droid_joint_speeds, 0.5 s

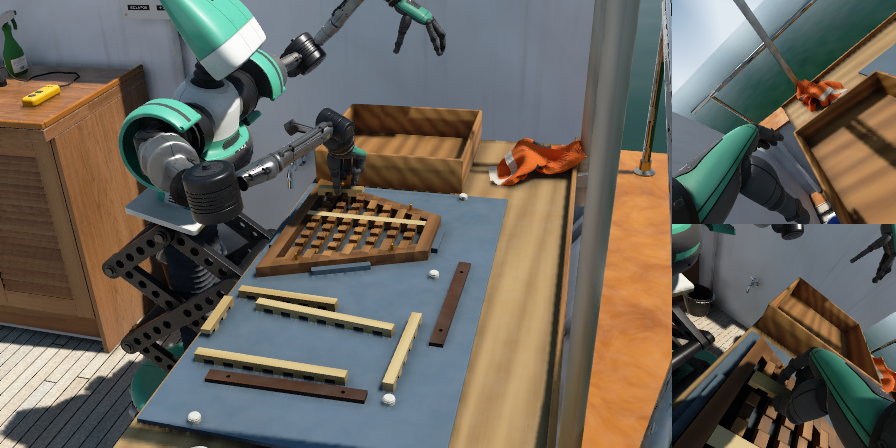R joints 108 47 -88 119 113 -60 -24, 389 -8 918, -8 0 -100, -5 100 0, 0, tips 15 33 125, 21 62 125, 6 34 76, -13 63 122, -19 33 63. L joints 56 83 0 99 84 -98 9, 462 473 1101, 0 0 -100, -100 0 0, 96, tips 15 12 123, 21 -106 124, 4 -106 125, -12 -107 122, -28 -104 102. Torso joints 165. Base. Camera 923 -1483 1677, -31 82 -48, 95 32 -6

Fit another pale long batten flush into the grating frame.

[0.03, 0.00, -0.09, 0.02, -0.06, 0.05, 0.03, 1.00, 0.000, 0.000, 0.000, 0.000, 0.000, 0.000, 0.000, 0.000, 0.000, 0.000, 0.000, 0.000, 0.000, 0.000, 0.000, 0.02, 0.00, -0.02, 0.00, 0.00, -0.01, 0.00, 0.00, 0.000, 0.000, 0.000, 0.000, 0.000, 0.000, 0.000, 0.000, 0.000, 0.000, 0.000, 0.000, 0.000, 0.000, 0.000, -0.002, 0.000, 0.000, 0.000]
